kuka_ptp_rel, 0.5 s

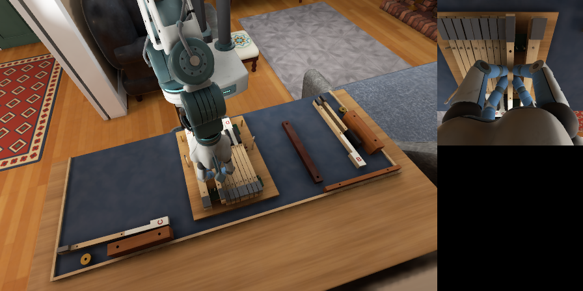R joints 25 -33 5 138 0 37 143, 467 -40 80, 0 0 -100, -72 -70 0, 16, tips 0 -17 156, 18 0 156, 0 18 156, -17 0 157. Torso joints 540. Base. Camera 751 -75 621, -55 11 -83, 29 96 -6

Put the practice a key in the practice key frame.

PTP_REL {A1 -0.06, A2 0.12, A3 0.99, A4 0.23, A5 0.00, A6 -1.22, A7 -0.05}
GRIP(1.6)
SET_thumb({thumb_x 0.0, thumb_y -7.7, thumb_z 5.0})
SET_index({index_x 13.0, index_y -0.5, index_z 9.0})
SET_middle({middle_x 0.0, middle_y 12.7, middle_z 8.8})
SET_ring({ring_x -13.0, ring_y -0.5, ring_z 9.0})
